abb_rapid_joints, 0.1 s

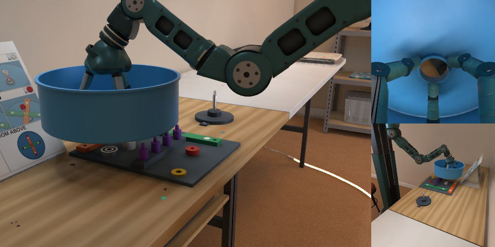R joints -14 42 83 13 -87 163, 616 156 122, 0 0 -100, -82 -57 0, 47, tips 0 -30 152, 28 16 152, -28 16 152. Torso joints 624. Base. Camera 50 788 370, 48 -82 -31, -86 -51 1
MoveAbsJ [-13.8,42.4,82.9,13.0,-87.0,163.1], vmax, fine, tool0;
g_MoveTo 46.9;
Set_thumb [0.0,-29.9,152.4];
Set_index [28.2,16.3,152.0];
Set_middle [-28.4,16.4,152.0];
Set_torso [624.1];
Set_base [0.0,0.0,0.0];

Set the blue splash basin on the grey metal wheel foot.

MoveAbsJ [-7.8,41.6,86.2,13.3,-89.6,163.3], vmax, fine, tool0;
g_MoveTo 32.3;
Set_thumb [0.0,-17.2,147.8];
Set_index [15.0,8.7,146.5];
Set_middle [-13.6,8.1,146.7];
Set_base [-0.1,0.0,0.0];
